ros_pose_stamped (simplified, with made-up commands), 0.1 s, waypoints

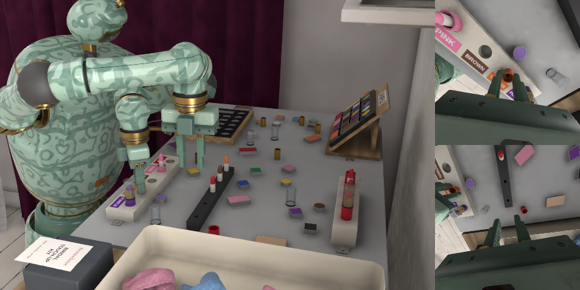R 640 -160 163, 1 0 -100, 93 37 1, 29. L 462 -139 43, 2 1 -100, 78 -63 1, 23. Base. Camera 1199 -889 590, -52 76 -39, 83 56 0
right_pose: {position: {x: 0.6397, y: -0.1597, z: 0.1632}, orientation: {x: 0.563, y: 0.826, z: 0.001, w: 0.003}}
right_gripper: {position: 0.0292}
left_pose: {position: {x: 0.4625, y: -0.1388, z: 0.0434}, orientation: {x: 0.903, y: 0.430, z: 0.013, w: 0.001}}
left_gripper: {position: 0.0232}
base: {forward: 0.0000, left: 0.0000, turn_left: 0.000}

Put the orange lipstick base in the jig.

right_pose: {position: {x: 0.6397, y: -0.1601, z: 0.1625}, orientation: {x: 0.562, y: 0.827, z: 0.000, w: 0.002}}
left_pose: {position: {x: 0.4622, y: -0.1385, z: 0.0418}, orientation: {x: 0.903, y: 0.430, z: 0.012, w: -0.001}}
left_gripper: {position: 0.0342}
base: {forward: -0.0002, left: -0.0001, turn_left: 0.001}
